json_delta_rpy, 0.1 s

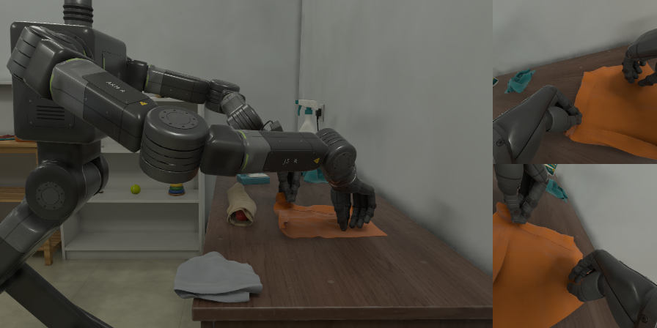R 630 -150 817, 8 11 -99, 62 78 14, 5, tips 15 37 124, 21 57 125, 4 57 125, -13 57 122, -28 60 109. L 524 -15 840, 10 -18 -98, -86 -50 0, 0, tips 14 -43 125, 21 -50 125, 4 -49 126, -13 -47 122, -27 -49 109. Base. Camera 374 -993 1108, 4 98 -18, 100 -3 1

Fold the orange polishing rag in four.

{"right": {"grip": 0.08}, "left": {"position": {"x": -0.9, "y": 0.2, "z": 0.9}, "rotation": {"roll": 0.0, "pitch": 0.0, "yaw": -1.0}}}
